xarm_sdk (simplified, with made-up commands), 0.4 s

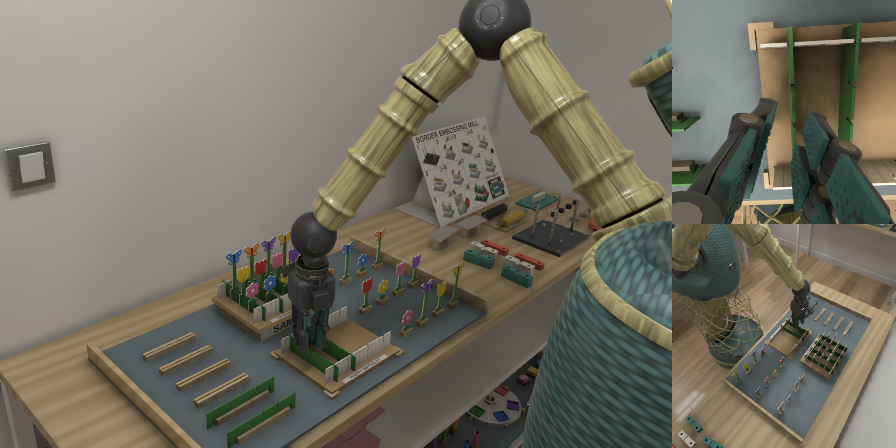R 667 -95 93, 0 0 -100, -49 -87 0, 24. Base. Camera 53 749 833, 50 -75 -42, -82 -57 5
arm.set_servo_cartesian([667.0, -95.1, 92.9, -179.8, 0.0, -29.4])
arm.set_gripper_position(182)
base.move(0.0, 0.0, 0.0)

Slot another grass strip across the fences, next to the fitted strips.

arm.set_servo_cartesian([673.7, -55.2, 93.1, -179.6, -0.2, -46.5])
